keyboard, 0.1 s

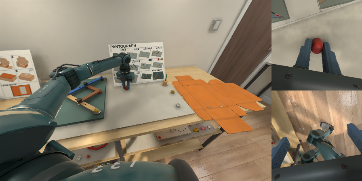R 482 312 -58, 0 100 0, 17 0 -99, 110. L -68 394 526, 0 100 0, 95 0 -31, 21. Base. Camera 424, 0 63 78, 100 0 0

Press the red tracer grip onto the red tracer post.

L> a1 r5 x10
